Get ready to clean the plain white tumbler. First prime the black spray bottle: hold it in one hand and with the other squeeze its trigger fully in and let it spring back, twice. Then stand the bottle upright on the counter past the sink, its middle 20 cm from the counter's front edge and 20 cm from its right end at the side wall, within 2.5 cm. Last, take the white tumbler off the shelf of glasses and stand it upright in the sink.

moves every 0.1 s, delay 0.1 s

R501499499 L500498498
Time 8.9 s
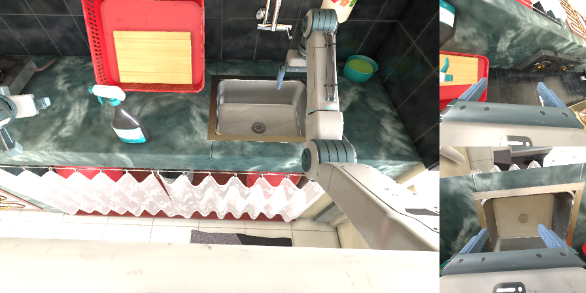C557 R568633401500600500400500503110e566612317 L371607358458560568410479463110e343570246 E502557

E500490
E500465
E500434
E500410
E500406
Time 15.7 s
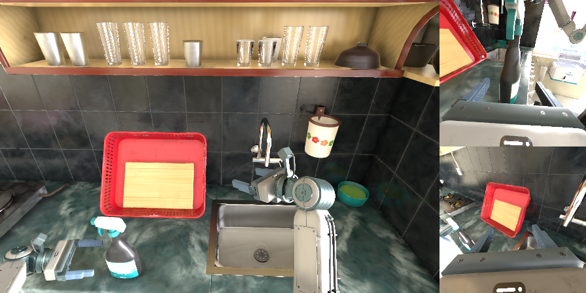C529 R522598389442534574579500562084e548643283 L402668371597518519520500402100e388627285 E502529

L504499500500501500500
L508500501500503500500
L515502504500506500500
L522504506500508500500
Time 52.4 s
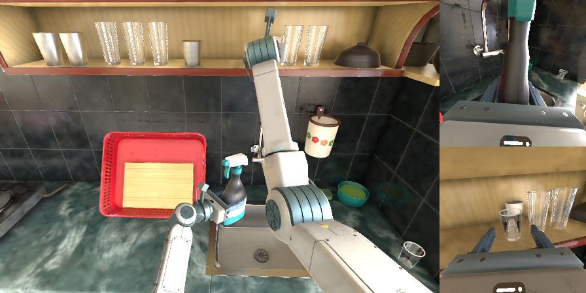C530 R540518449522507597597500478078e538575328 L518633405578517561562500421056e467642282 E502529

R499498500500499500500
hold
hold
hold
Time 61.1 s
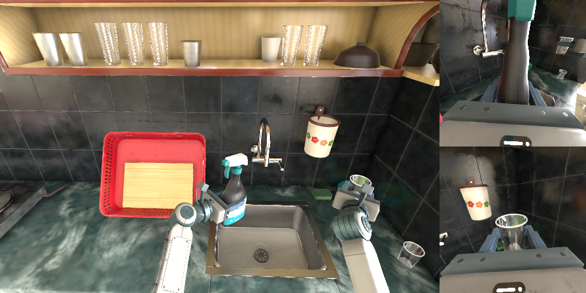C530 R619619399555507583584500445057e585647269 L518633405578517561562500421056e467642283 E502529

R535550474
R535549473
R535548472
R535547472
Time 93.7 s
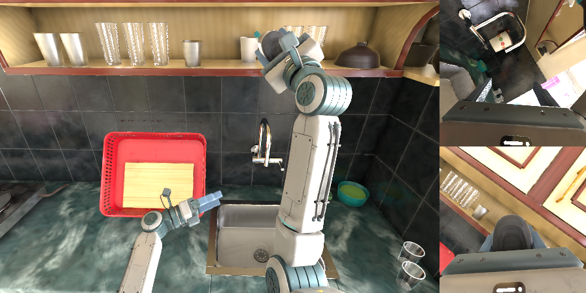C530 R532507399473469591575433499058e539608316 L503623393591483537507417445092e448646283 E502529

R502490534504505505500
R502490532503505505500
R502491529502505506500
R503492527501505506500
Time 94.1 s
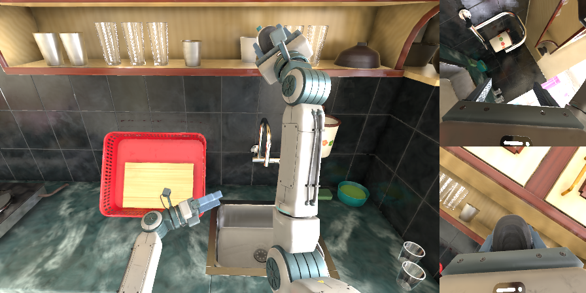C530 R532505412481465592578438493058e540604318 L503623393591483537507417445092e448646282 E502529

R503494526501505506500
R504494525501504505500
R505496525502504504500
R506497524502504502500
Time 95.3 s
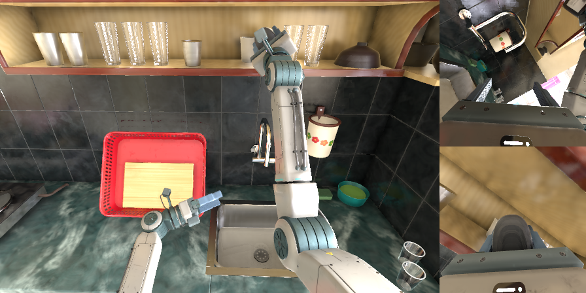C530 R536507440493468595574435483058e543591325 L503623393591483537507417445092e448646282 E502529

R500497499
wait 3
R500495497502500499500
R500495496
hold
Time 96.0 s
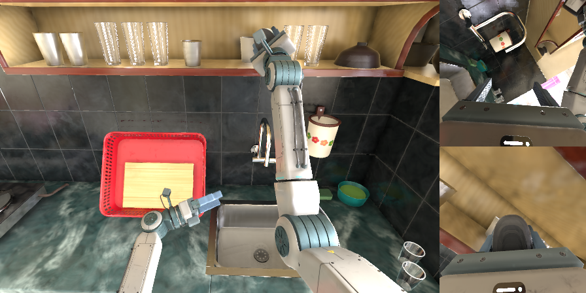C530 R536508441493468595572433483058e544590325 L503623393591483537506417445092e448646282 E502529

hold
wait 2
R499496497501500497500
R499497497500500494500
R498499498498500490500
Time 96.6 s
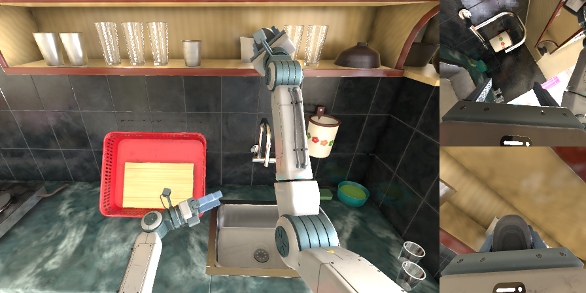C530 R536508441493468595572432483058e544590325 L503623393591483537506417445092e448646282 E502529

R497501498496500487500
R497502498494500483500
R496504498492500480500
R496504498492499478500
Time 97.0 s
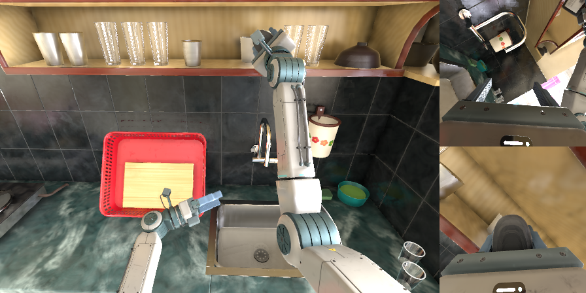C530 R535510441489476596562422488058e545589326 L503623393591483537506417445092e448646282 E502529

R496505498492499477500
R496505499492498477500
R497505498492498477500
R497505498492498478500
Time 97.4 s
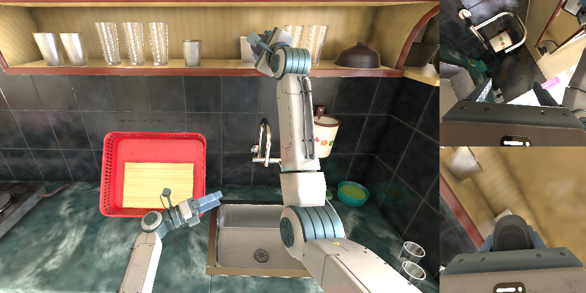C530 R534513442483491598540408498058e547585327 L503623393591483537506417445092e448646282 E502529

R497506497492498479500
R498503497494498482500
R498501497496498486500
R499499497
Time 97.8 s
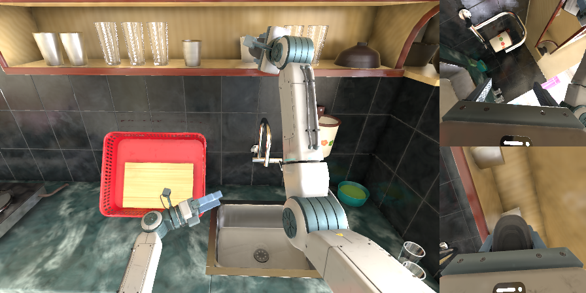C530 R533516442480507598516402510058e548580329 L503623393591483537507417445092e448646282 E502529

hold
hold
hold
R500497496
R499498496501500498500
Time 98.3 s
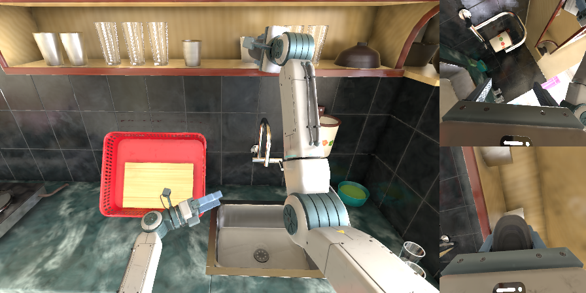C530 R532517442480511597510401513058e548579329 L503623393591483537507417445092e448646282 E502529

R498499496501499497500
R497500496501498496500
R498499494501494497500
R500499492501492497500
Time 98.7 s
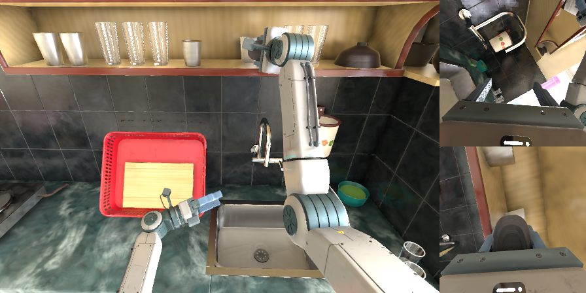C530 R532518442479511597508401513058e548580329 L503623393591483537506417445092e448646282 E502529

R501497491501491498500
R501496492502493499500
R501495494
hold
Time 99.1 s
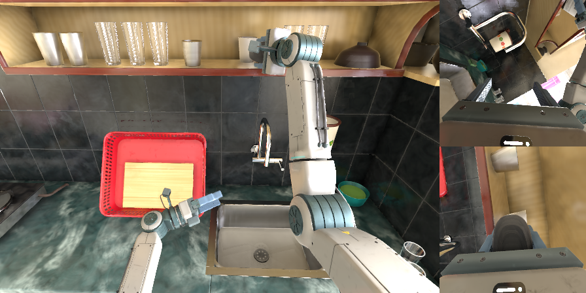C530 R532519440470513595505401515058e551580329 L503623393591483537507417445092e448646282 E502529

hold
hold
hold
hold
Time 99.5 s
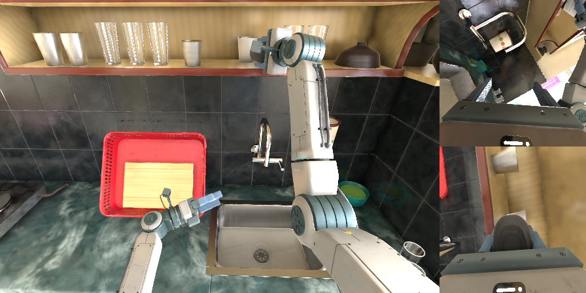C530 R532518440469512594505401514057e552580329 L503623393591483537506417445092e448646282 E502529

R501496496501498499500
R502496495501496499500
R505496494501492500500
R507496492502488500500
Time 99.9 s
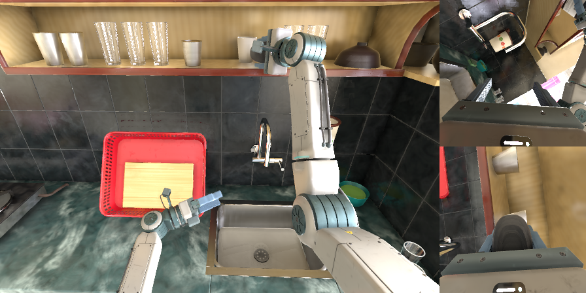C530 R532518440467513594504401515057e553580329 L503623393591483537506417445092e448646282 E502529

R510496492502485499500
R512496491502482499500
R514496492501481499500
R514496492501481500500
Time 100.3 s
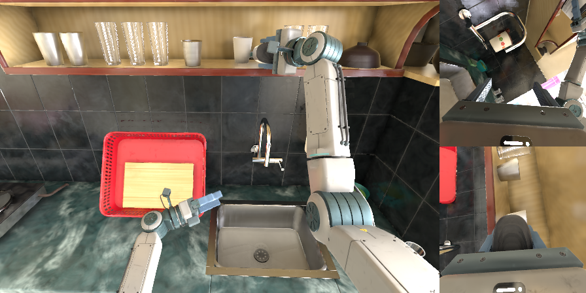C530 R535519439452513587502401515058e561579330 L503623393591483537507417445092e448646282 E502529

R513496492501481500500
R511495491502482500500
R506495489502486500500
R502495486502491500500
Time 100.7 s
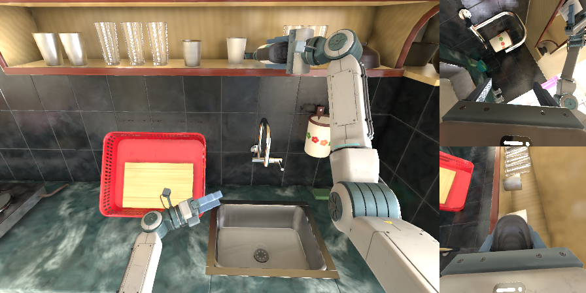C530 R539519437435513575498401516058e571574331 L503623393591483537507417445092e448646282 E502529

R496496483502495499500
R493496481
R490496481
R490495481
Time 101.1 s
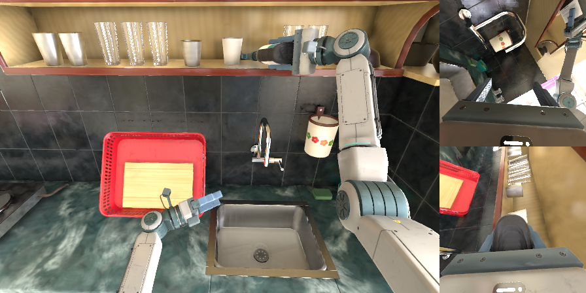C530 R540519433427513567496401516057e573574330 L503623393591483537507417445092e448646282 E502529

R491496482
R492496482
R493496485
R494495488
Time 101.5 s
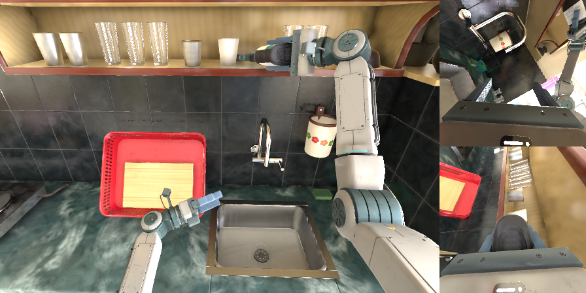C530 R537519428427514567496401516057e572578330 L503623393591483537507417445092e448646282 E502529

R496496492
hold
R499496496502500501500
hold
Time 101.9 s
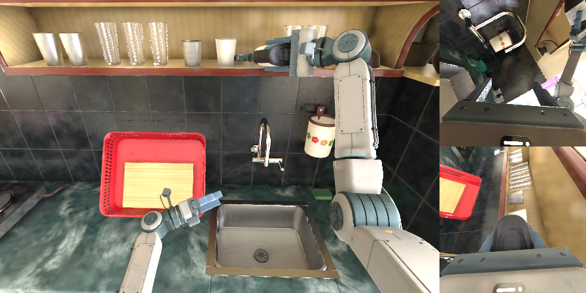C530 R536519426427513567496401515057e572580330 L503623393591483537507417445092e448646282 E502529

hold
R500496497502499501500
R501495499
R503495502502498500500
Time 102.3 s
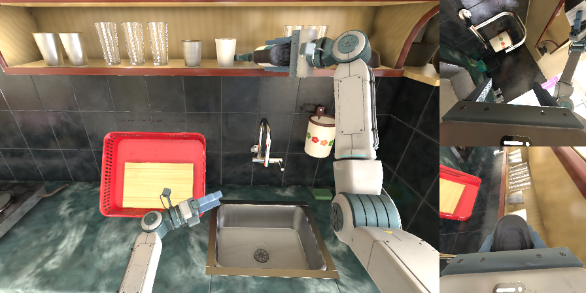C530 R536519426427513567497401515057e572580329 L503623393591483537507417445092e448646282 E502529

R506495504502497500500
R507496507502496500500
R507496510501495501500
R505495512501495500500
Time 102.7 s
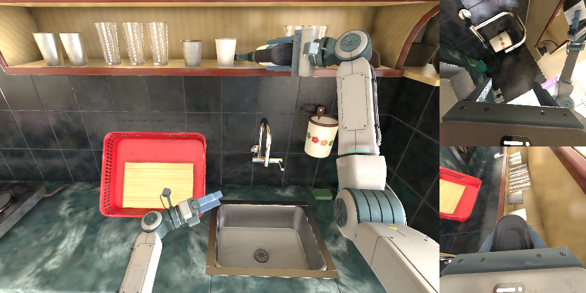C530 R537519428424512564496401515057e574577330 L503623393591483537507417445092e448646282 E502529

R503495513502494500500
R500496512502493500500
R498496511502493500500
R496496506502494500500
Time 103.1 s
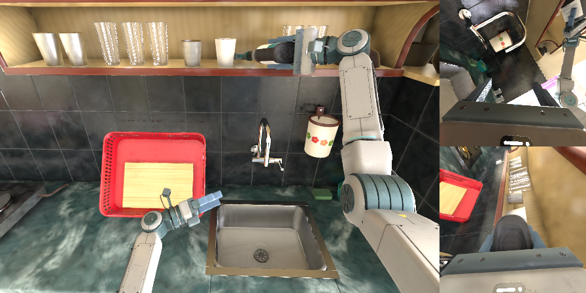C530 R539518434419512558495401515057e575569331 L503623393591483537507417445092e448646282 E502529

R494496499502495500500
R493497492502496500500
R492496487
R492496485
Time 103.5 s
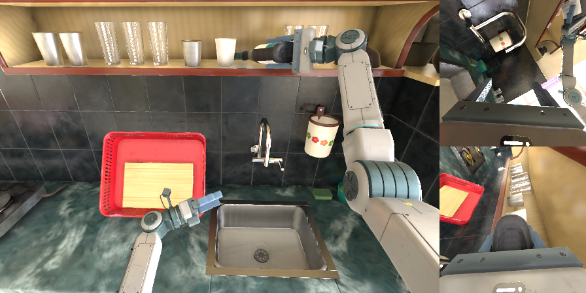C530 R538519436416513553494401514057e575563332 L503623393591483537507417445092e448646282 E502529

R492496485
R492495485
R492496486
R493496487
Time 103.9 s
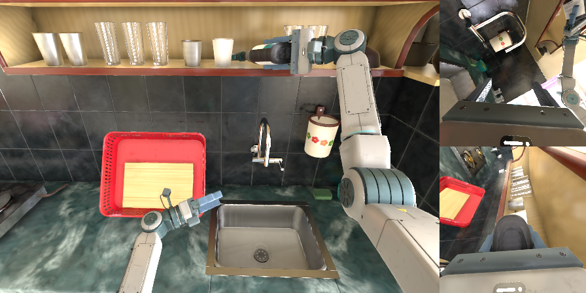C530 R535519432415513552494401514057e574567331 L503623393591483537507417445092e448646282 E502529

R494496489
R496496491
hold
hold
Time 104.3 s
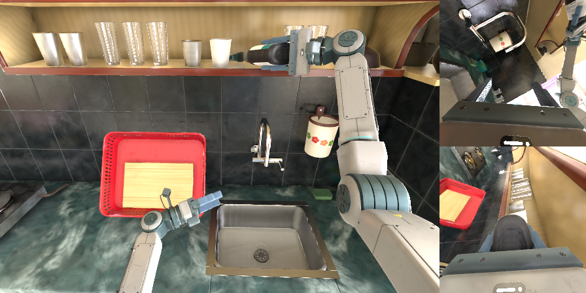C530 R533519429415513552494401514057e573570331 L503623393591483537507417445092e448646282 E502529

R499496496
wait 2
R499495496501500501500
hold
R502494496502501501500 L499497498501501502500
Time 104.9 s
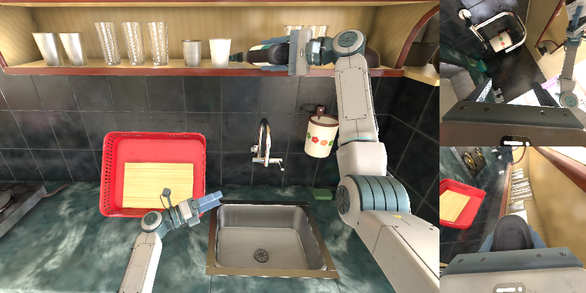C530 R533519429415513552494401515057e573571331 L503623393591483537507417445092e448646282 E502529

R507494496502502501500 L499495498501501504500
R514493491502504501500 L500492499502502508500
R519492483501506501500 L500489499503504511500
R520491469502506502500 L501486500505506515500
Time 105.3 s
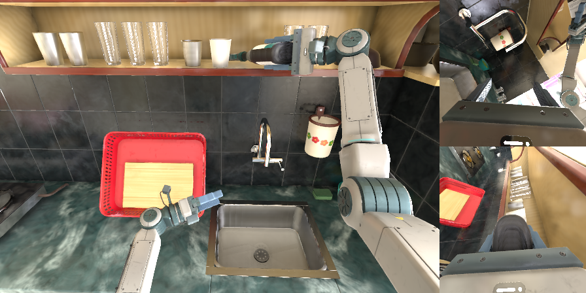C530 R536518428417512554495401515057e575572331 L503622393593488535511418444092e448645283 E502529

R519492457502505503500 L501484501506507518500
R518493449502504504500 L500484501506507519500
R517494446502504504500 L499484501506506519500
R516494446502504503500 L499486501505505517500
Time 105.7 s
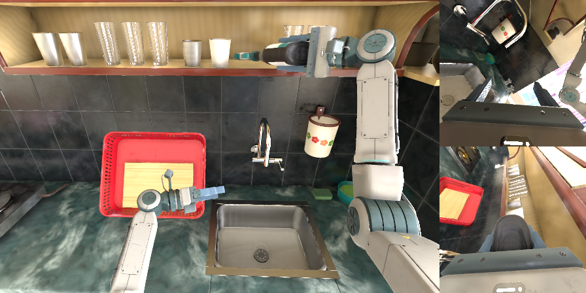C530 R543516414421510560499401515057e580582328 L503618394596506527522425437092e447641291 E502529

R515494447503503503500 L499488501504504514500
R512496450505502504500 L499491500503503510500
R507499454508500504500 L499493499502502506500
R500504460513498505500 L499496498501502503500
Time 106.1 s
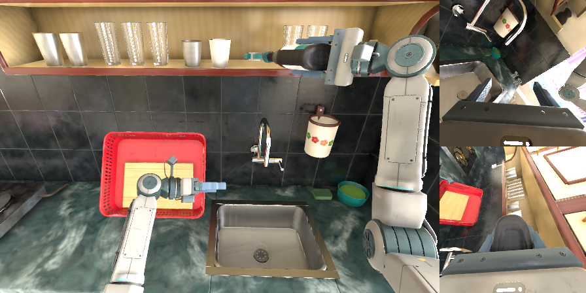C530 R549516397423505564504401513057e588592323 L503614395595520523531432433092e447636297 E502529

R493510465517496505500
R487520470521495506500
R483530474522495506500 L498498498500500500500
R481542478522495506500
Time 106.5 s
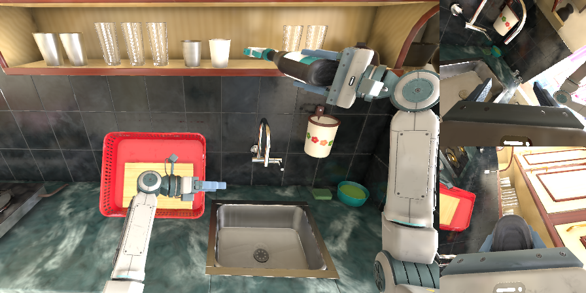C530 R547521386421488560510401494058e593606314 L503614396595522522531433432092e447635299 E502529

R481552482520495506500
R482559488517496505500
R483562494515498505500
R484562499513500505500
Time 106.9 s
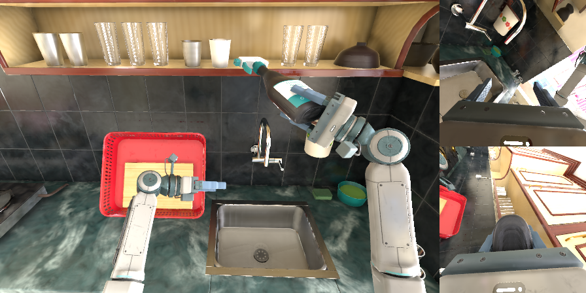C530 R541540381419470550518406472058e589626300 L503614396595522522531433432092e447635299 E502529

R484563503511501505500
R484562507510502505500
R484562510510502505500
R484561513510504506500
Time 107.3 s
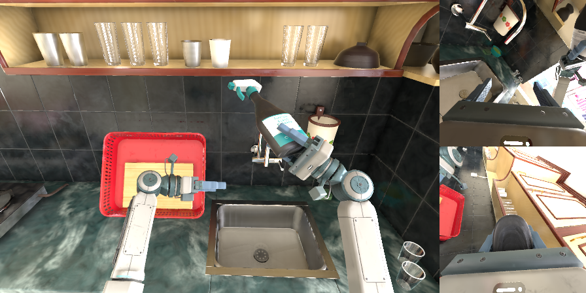C530 R536563383422459547523411460057e580640287 L503614396595522522531433432092e447635299 E502529

R484560516510505506500
R483559518510506506500 L500498498
R482558519509506506500
R481558519509506506500
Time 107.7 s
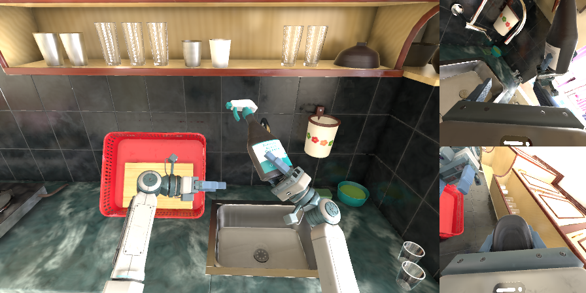C530 R531585390428447545528418450057e569645279 L503614396595522522531433432092e447635299 E502529

R480558517509506506500
R476556512509507506500
R472551506509507506500
R470541498509506506500
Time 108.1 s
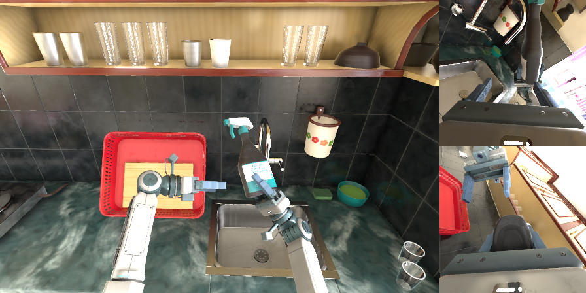C530 R524607396437437545530426440057e559646279 L503614396595522522531433432092e447635298 E502529

R470530493508504504500
R476518491507502503500
R483509492505501501500
R491501495
